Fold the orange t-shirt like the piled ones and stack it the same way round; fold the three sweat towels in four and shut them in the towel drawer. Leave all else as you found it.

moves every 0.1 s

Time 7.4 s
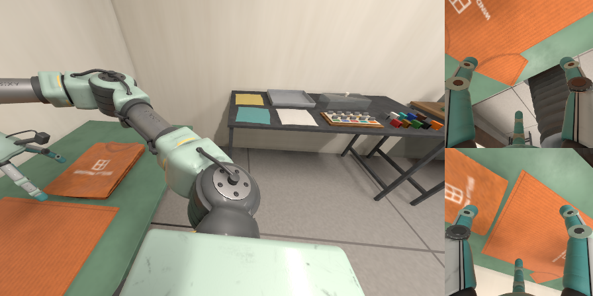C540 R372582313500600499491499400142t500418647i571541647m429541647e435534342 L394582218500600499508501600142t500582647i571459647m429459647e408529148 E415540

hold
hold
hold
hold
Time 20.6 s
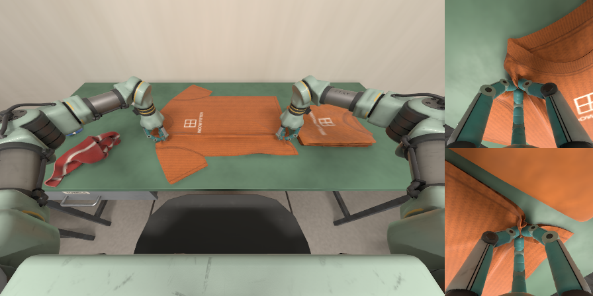C552 R571629368500600501501501400003t500494646i508507646m490507643e608555310 L427630367500600500500500600004t500506645i504490645m490493641e390561308 E500552

R497504498 L502503498
R497504498 L502503498
L502503498
R498504498 L502504498
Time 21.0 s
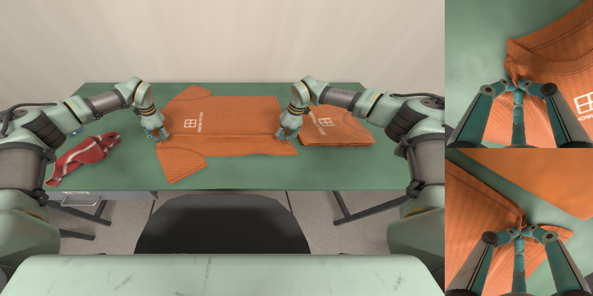C552 R570629368500600501501501400003t500494646i508507646m490507643e608555310 L428630367500600500500500600004t500506645i504490645m490493641e390561308 E500552

Ri464477464
hold
Lt500470477
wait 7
R499502498 L502501498
R498499498 L503498498
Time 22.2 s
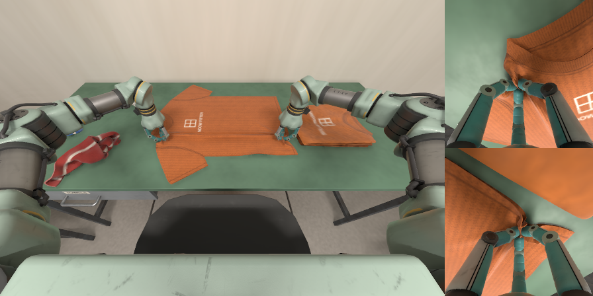C552 R570629368500600501501501400003t500494646i508507646m490507643e608555311 L428630367500600500499500600004t500506645i504490645m490493641e390561308 E500552

R498495498499499500500 L504494498
R498491497 L504490498500499500500
R498487497 L503486498
R499484497 L502483498
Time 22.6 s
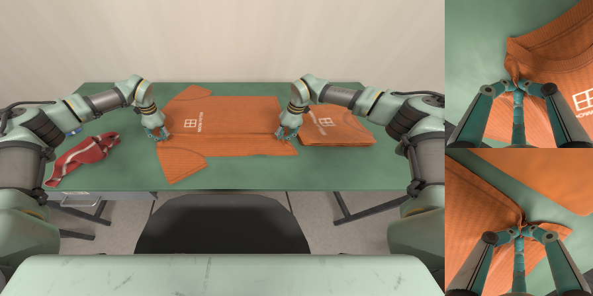C552 R569628367500600500502500400003t500494646i508507646m490507643e608553310 L429627366500600499499501600004t500506645i504490645m490493641e390560308 E500552

R499481497501500500500 L501480498501500500500
R500479497502500500500 L500479498502500500500
R500477497503500500500 L500476498503500500500
R500474496 L500474497503500500500
